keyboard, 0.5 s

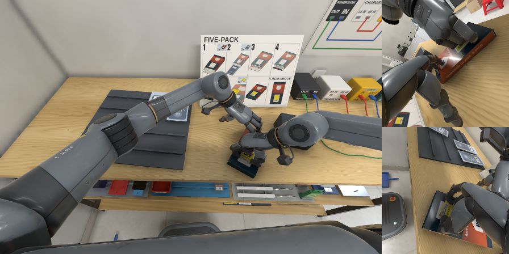R 197 506 238, 3 98 -22, -73 17 66, 16, tips 18 25 107, 26 73 108, 6 43 70, -13 40 62. L 195 506 384, 16 97 16, -85 5 52, 96, tips 17 28 115, 31 -119 115, 6 -121 116, -20 -122 112. Base. Head -4 53. Camera 534, 0 80 61, 100 0 0

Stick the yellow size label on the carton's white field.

R> d1 f2 w1 z10 thumb -1 1 1 index -1 -3 1 middle 0 0 3 ring 0 0 2 L> index 1 -1 -1
